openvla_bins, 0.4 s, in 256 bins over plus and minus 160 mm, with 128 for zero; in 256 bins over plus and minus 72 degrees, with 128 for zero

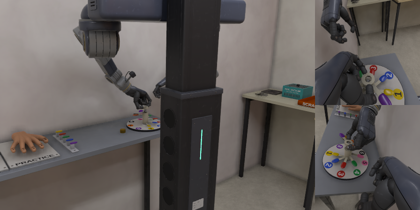R 37 -33 1603, 7 99 -8, -98 5 -21, 26, tips 16 19 107, 16 75 107, 6 44 74, -10 41 66, -21 39 60. L -62 20 1478, 35 94 -7, -66 19 -73, 15, tips 17 -25 106, 17 -66 107, 6 -45 65, -10 -42 58, -22 -41 53. Base. Camera 1213, 1 -97 -26

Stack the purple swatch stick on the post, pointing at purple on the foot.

128 128 128 128 128 128 69 128 128 128 128 128 128 128 128 128 128 128 128 128 128 128 128 134 131 128 127 128 32 128 128 128 128 128 128 128 128 128 128 128 128 128 128 128 128 128 128
